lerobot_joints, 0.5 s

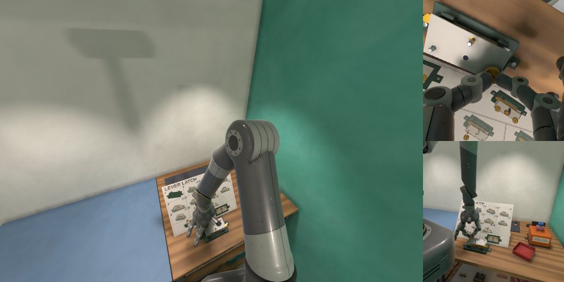R joints 2 31 22 134 -41 23 -83, 418 119 81, 1 0 -100, -61 79 -1, 3, tips 0 -13 172, 30 95 176, 0 13 175, -30 95 176. Torso joints 817. Base. Camera 26 144 906, 82 -13 -56, -15 -99 0
{"j1.pos": 1.9, "j2.pos": 31.3, "j3.pos": 21.9, "j4.pos": 133.6, "j5.pos": -40.9, "j6.pos": 23.2, "j7.pos": -83.4, "grip.pos": 2, "thumb_x.pos": 0.0, "thumb_y.pos": -13.4, "thumb_z.pos": 172.1, "index_x.pos": 30.3, "index_y.pos": 95.5, "index_z.pos": 176.5, "middle_x.pos": 0.0, "middle_y.pos": 12.9, "middle_z.pos": 175.1, "ring_x.pos": -30.3, "ring_y.pos": 94.6, "ring_z.pos": 176.5, "t1.pos": 817.4, "forward.pos": 0.0, "left.pos": 0.0, "turn_left.pos": 0.0}

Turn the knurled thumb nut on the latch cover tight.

{"j1.pos": -4.9, "j2.pos": 30.9, "j3.pos": 14.1, "j4.pos": 133.4, "j5.pos": -29.5, "j6.pos": 20.6, "j7.pos": -61.3, "grip.pos": 0, "thumb_x.pos": 0.0, "thumb_y.pos": -1.4, "thumb_z.pos": 166.9, "index_x.pos": 30.3, "index_y.pos": 96.0, "index_z.pos": 176.0, "middle_x.pos": 0.0, "middle_y.pos": -12.8, "middle_z.pos": 161.9, "ring_x.pos": -30.3, "ring_y.pos": 94.5, "ring_z.pos": 176.6, "t1.pos": 816.9, "forward.pos": 0.0, "left.pos": 0.0, "turn_left.pos": 0.0}
